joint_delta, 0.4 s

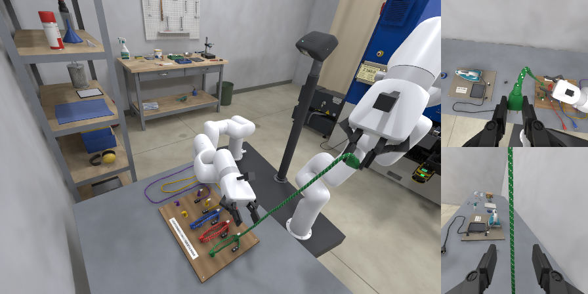R joints 17 82 90 64 -94 11 -3, 476 386 324, 18 98 -12, 96 -14 25, 56. L joints 15 -28 -26 70 -15 98 -3, 346 525 623, 56 16 -81, 28 -96 0, 23. Camera 770 697 858, -41 -72 -56, -89 45 8

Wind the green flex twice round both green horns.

R656494565306618551319500 L499497501502500496502477
